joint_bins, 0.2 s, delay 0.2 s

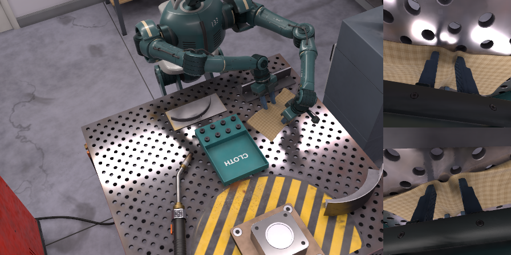R joints 106 -17 -113 84 -95 63 90, 407 177 867, 37 10 -92, -25 97 0, 37. L joints 92 29 -104 63 -67 94 -134, 514 201 867, -36 -10 -93, 25 -97 1, 27. Torso joints 332. Base. Camera 1464 -525 2322, -59 19 -79, 39 92 -8

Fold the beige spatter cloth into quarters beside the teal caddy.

130 128 126 129 129 126 129 50 128 129 128 130 128 127 128 23 128 128 128 128
